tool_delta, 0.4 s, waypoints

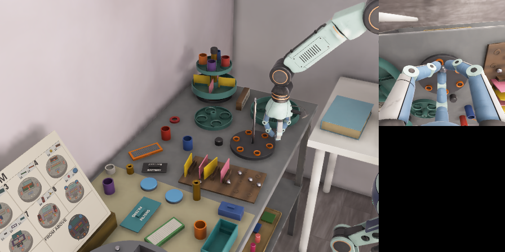R 280 937 1251, 0 100 -1, -88 0 -47, 11, tips 0 -11 146, 13 7 146, -13 7 146. Base. Camera 1025, -2 58 81, 100 3 0

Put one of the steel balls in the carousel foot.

R425482516500500515489t500507497i490495495m510495495
